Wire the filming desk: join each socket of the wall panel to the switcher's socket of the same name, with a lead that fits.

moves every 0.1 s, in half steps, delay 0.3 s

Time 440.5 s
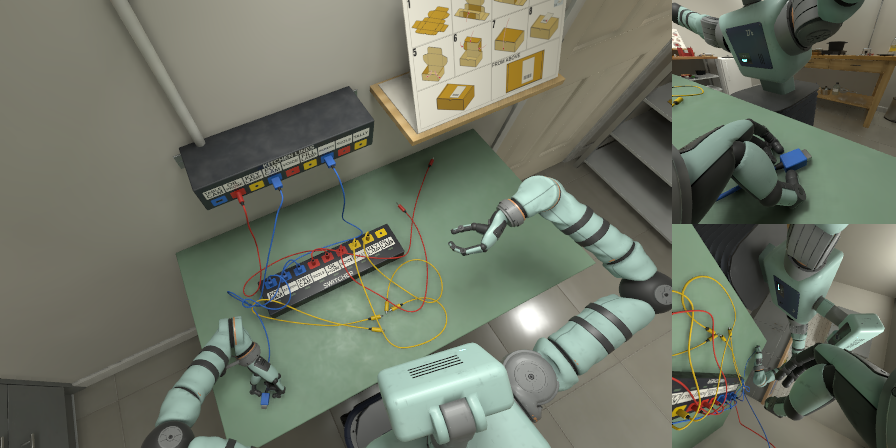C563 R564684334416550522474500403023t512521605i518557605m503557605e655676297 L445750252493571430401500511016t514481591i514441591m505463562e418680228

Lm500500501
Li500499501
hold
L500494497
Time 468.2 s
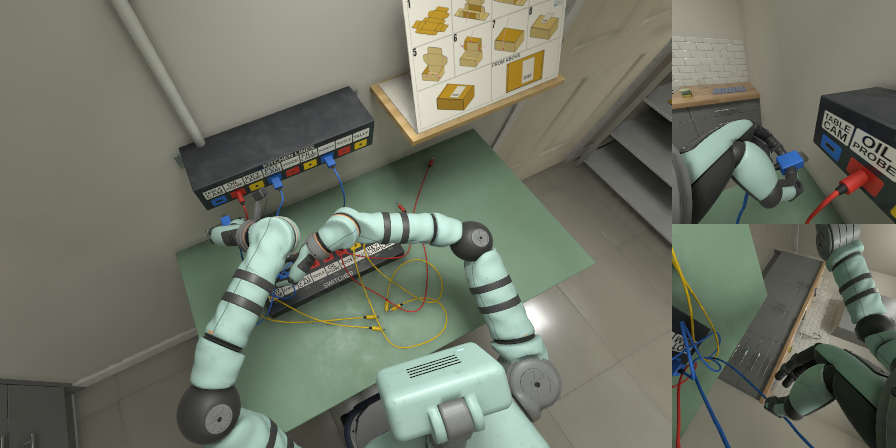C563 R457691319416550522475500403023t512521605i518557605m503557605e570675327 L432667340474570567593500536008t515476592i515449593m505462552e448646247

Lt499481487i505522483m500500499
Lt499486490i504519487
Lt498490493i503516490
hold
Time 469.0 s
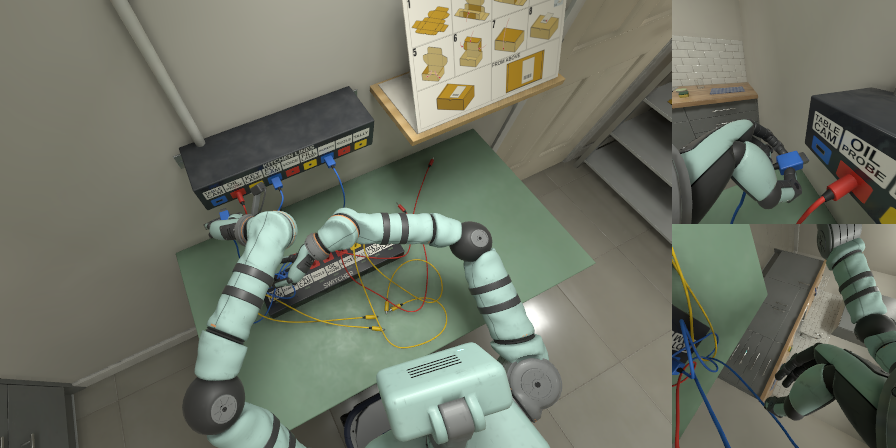C563 R457691319416550522475500403023t512521605i518557605m503557605e570675327 L431667342474569567593501536008t513476591i515449594m505462552e448647249

hold
hold
L502494504500494497500t502490494m500500501
L501494508497486495500
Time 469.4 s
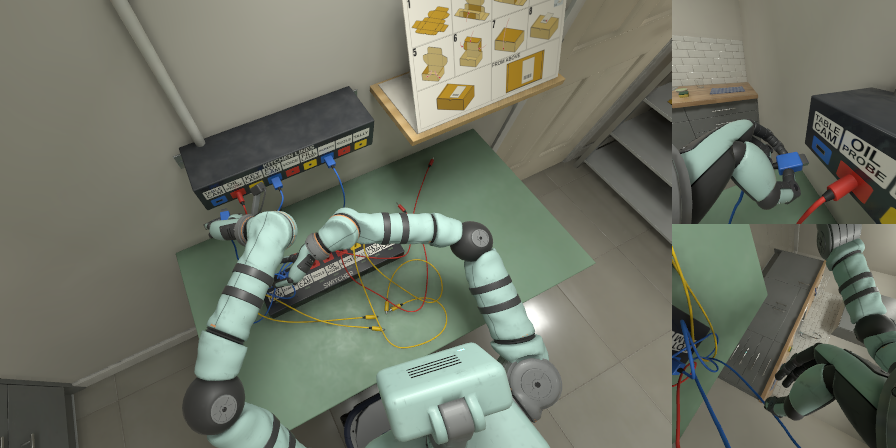C563 R458691319416550522475500403023t512521605i518557605m503557605e571675327 L431668342474569567593501536008t512476591i516449594m505462552e448647249

L498494514495480493500
L497492516496478492500
L498494512497482495500t503487493i503519487
L500494506498490499500t503485491i504521485
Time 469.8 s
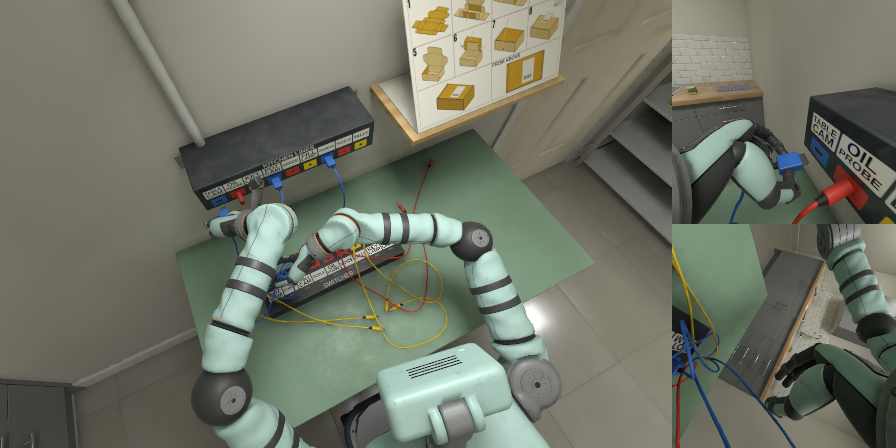C563 R458691319416550522475500403023t512521605i518557605m503557605e571675327 L431667344470572563590498544008t512476591i516449594m505462552e453647254

Li504520485
Lt502490494i503517489
Li503516489
hold
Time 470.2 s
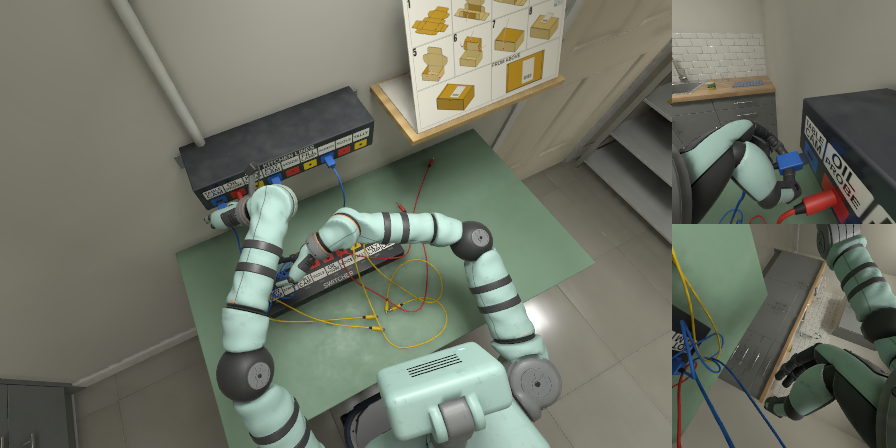C563 R458691319416550522475500403023t512521605i518557605m503557605e571675327 L430667346467574559585496552008t513476591i515449594m505462552e458648259

hold
L498498499496504502500
L497498497489506504500
L497496497
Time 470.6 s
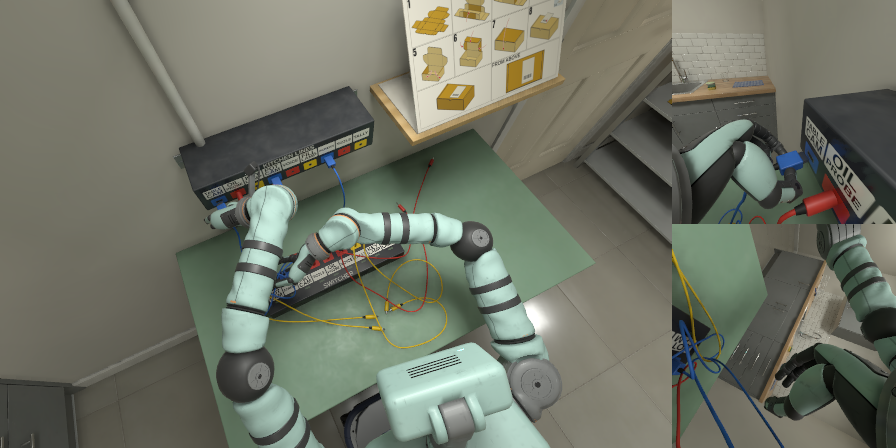C563 R458691319416550522475500403023t512521605i518557605m503557605e571675327 L430667346467573559585496552009t514477591i515449593m505462552e458648259

L500496500
L500498503
L499498504
L499496504
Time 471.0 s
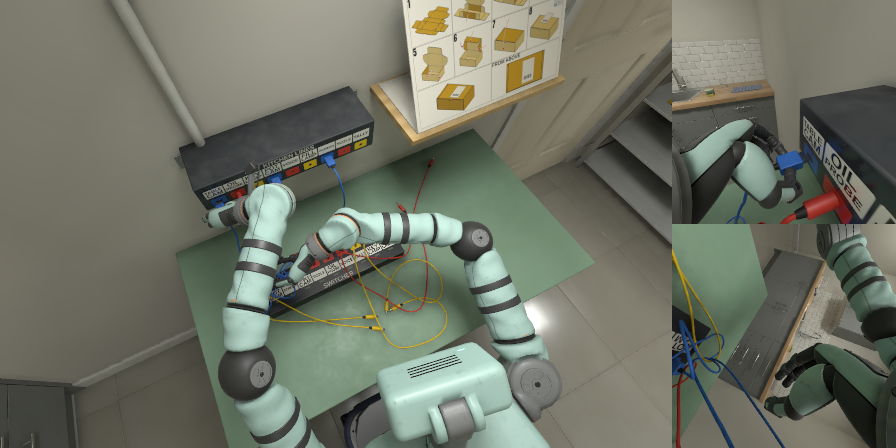C563 R458691319416550522475500403023t512521605i518557605m503557605e571675327 L429667346467576556587500550009t514477591i515449593m505462552e459649260

L499496504
Lt502488493i504518488
R500498500 Lt502485492i504520486
Lt503483490i505522484
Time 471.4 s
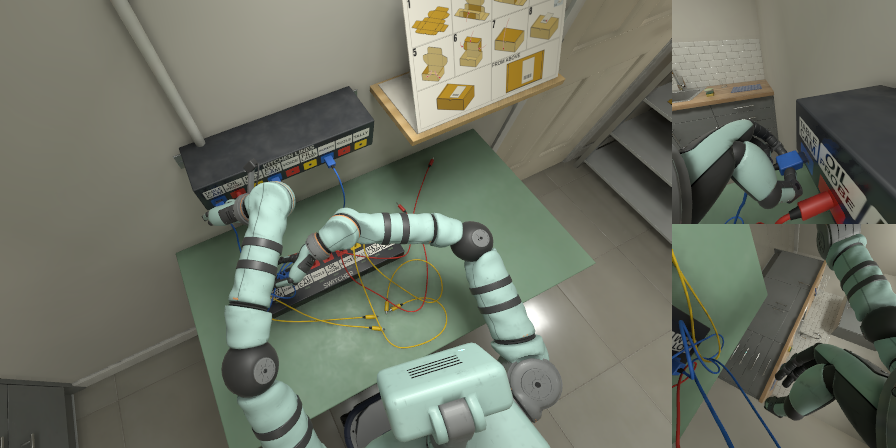C563 R458691319416550522475500403023t512521605i518557605m503557605e571675327 L429666347467576556587500550009t513476591i515449593m505462552e460650262

Lt503480488i506523482
Lt503478487i506525480
Lt504477486i507526479
hold
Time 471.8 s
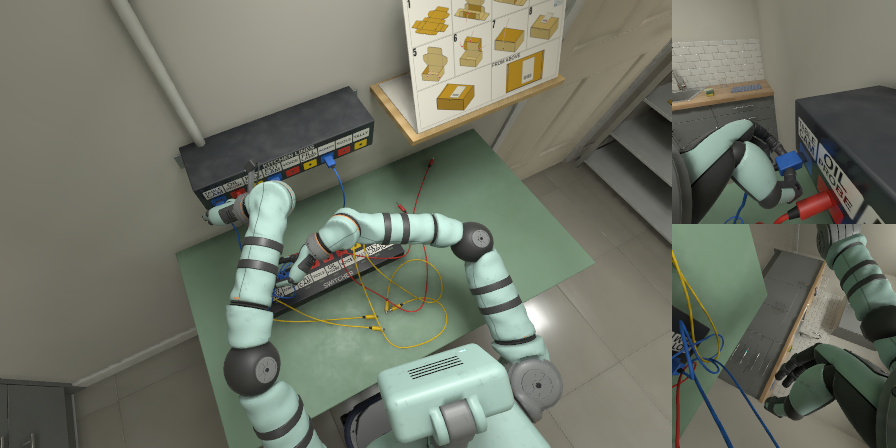C563 R458691319416550522475500403023t512521605i518557605m503557605e570676327 L429667347467576557587500550009t514477591i515449593m505462552e460650262

Lt504477485
hold
hold
hold
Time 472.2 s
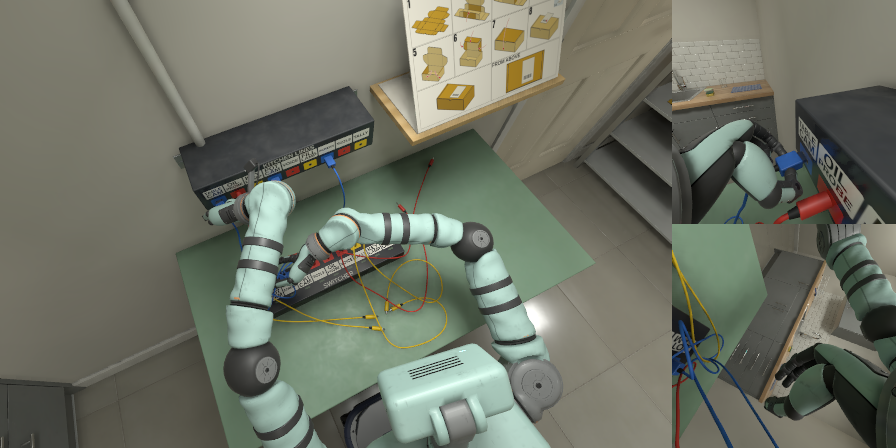C563 R458691319416550522475500403023t512521605i518557605m503557605e570676327 L429667347467576557587500550009t514477592i515449593m505462552e460650262

hold
L498498499
L500498494499504502500
L499498492499510502500
L501496490502516501500
L502496491502518501500
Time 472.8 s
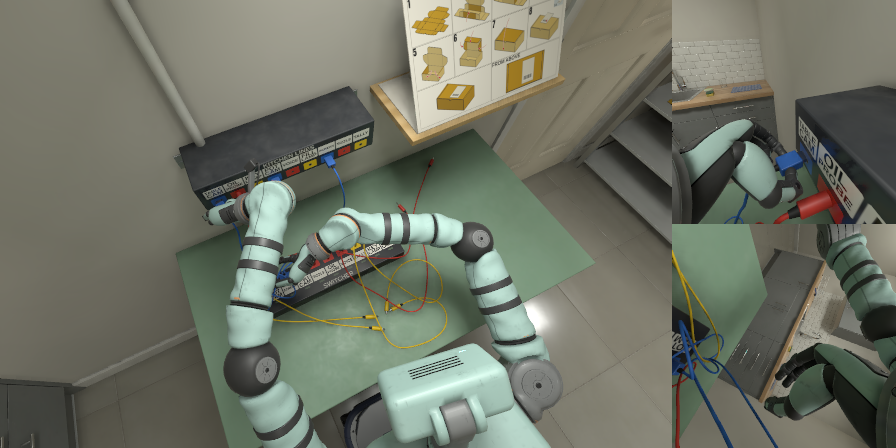C563 R458691319416550522475500403023t512521605i518557605m503557605e570676327 L429667347467576557587500549008t515477592i515449593m505462552e459650261

L504494493500516500500
L504494495500510500500t501478486i506524481
Lt500482489i505521485m500500499
Lt499487491i504518488
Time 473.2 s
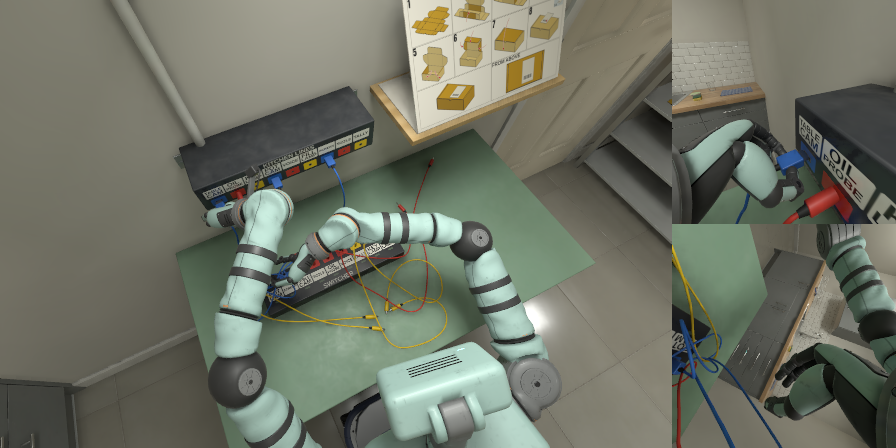C563 R457691319416550522475500403023t512521605i518557605m503557605e571675327 L429667346473575560592501539008t516477592i515449593m505462552e454648256

Lt498490494i503515491
hold
Lt499490494m500500501
L501496496
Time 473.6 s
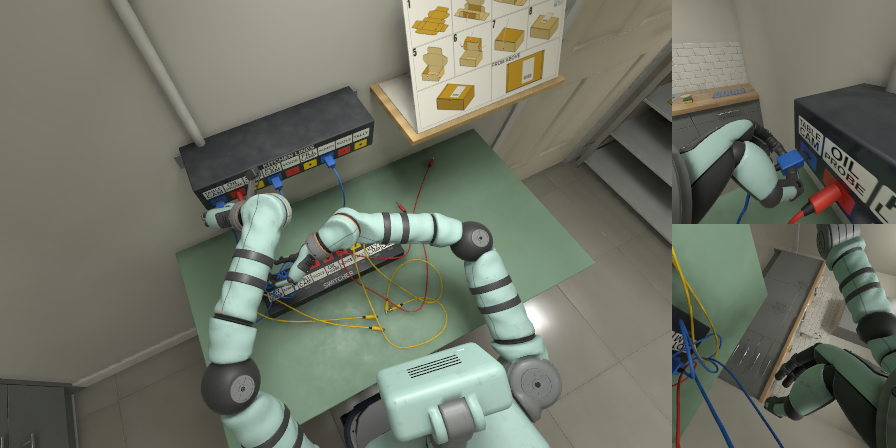C563 R458691319416550522475500403023t512521605i518557605m503557605e571675327 L429667346475575561593501536008t516477592i515449593m505462552e453648255

hold
L501496496
hold
hold
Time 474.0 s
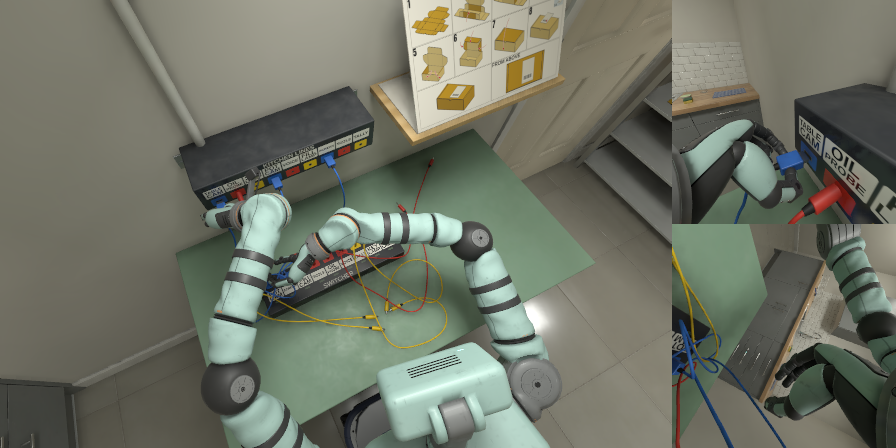C563 R458691319416550522475500403023t512521605i518557605m503557605e571675327 L429666346475575561593501536009t514477591i516449593m505462552e453648255

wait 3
L504498498498494499500
L504498498497488497500
L504498501497488497500
L504498501497488497500
hold
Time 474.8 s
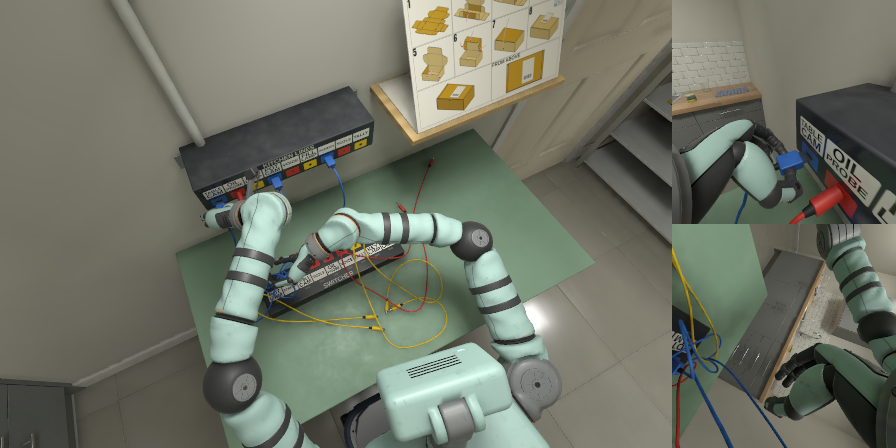C563 R457691319416550522475500403023t512521605i518557605m503557605e571675327 L429667346473576559591501541009t514477591i516449593m505462553e455648257

hold
hold
hold
hold
